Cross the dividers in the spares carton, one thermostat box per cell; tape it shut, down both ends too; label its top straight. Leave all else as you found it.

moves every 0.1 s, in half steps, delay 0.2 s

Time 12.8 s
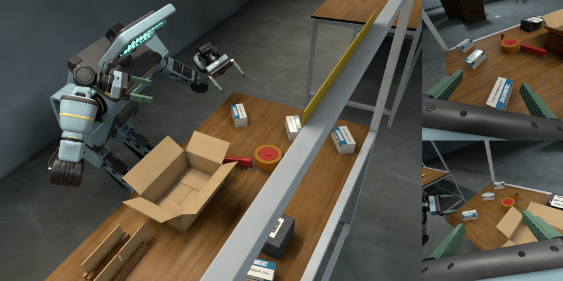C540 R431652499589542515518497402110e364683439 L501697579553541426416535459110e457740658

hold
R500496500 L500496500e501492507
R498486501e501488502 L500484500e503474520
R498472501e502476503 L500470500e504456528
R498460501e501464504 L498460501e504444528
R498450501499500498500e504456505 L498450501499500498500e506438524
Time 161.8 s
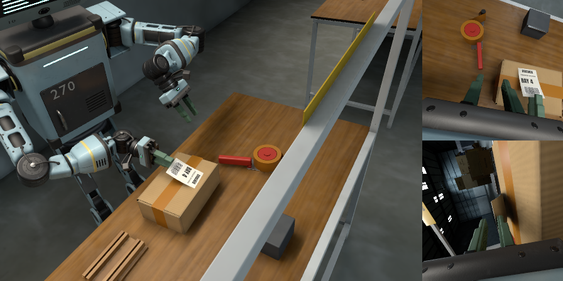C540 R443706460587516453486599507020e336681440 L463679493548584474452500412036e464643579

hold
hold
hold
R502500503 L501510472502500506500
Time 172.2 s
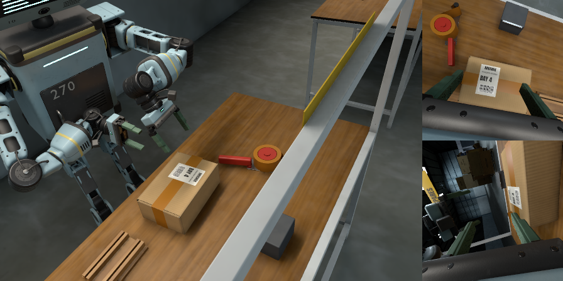C540 R417689477587516453486599507070e328684438 L453676461544587477453500412110e454640545

hold
hold
hold
hold
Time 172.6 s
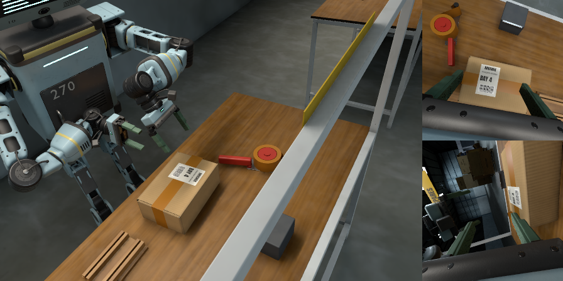C540 R417689477587516453486599507070e328684438 L453676461544587477453500412110e454640545

done
